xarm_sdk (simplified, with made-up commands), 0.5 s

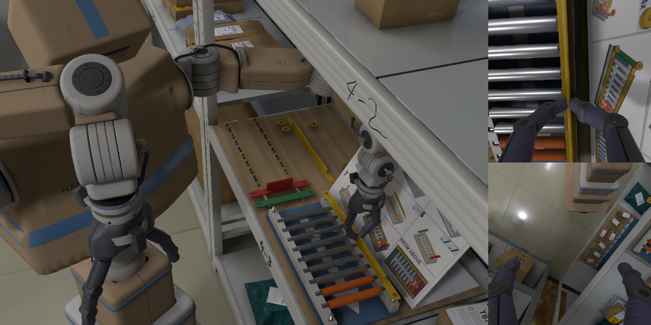R 368 -179 453, 0 0 -100, 0 100 0, 126, tips 0 -74 146, 0 74 147. L 399 441 78, -1 -3 -100, 49 87 -4, 0, tips 0 6 145, 0 -8 146. Base. Camera 783 -410 1046, -52 57 -64, 74 67 0
right.set_servo_cartesian([367.9, -179.4, 453.1, -179.8, -0.1, 180.0])
right.set_gripper_position(850)
right.move_thumb(0.0, -74.4, 146.1)
right.move_index(0.0, 73.6, 146.7)
left.set_servo_cartesian([399.4, 440.7, 78.4, -178.0, 0.2, 150.6])
left.set_gripper_position(0)
left.move_thumb(0.0, 6.4, 145.0)
left.move_index(0.0, -8.0, 145.9)
base.move(0.0, 0.0, 0.0)

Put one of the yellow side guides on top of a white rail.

right.set_servo_cartesian([367.7, -179.3, 453.2, -179.8, -0.2, 180.0])
left.set_servo_cartesian([399.6, 440.5, 65.9, -178.0, 0.3, 150.6])
left.move_thumb(0.0, -10.2, 136.0)
left.move_index(0.0, 17.2, 131.6)
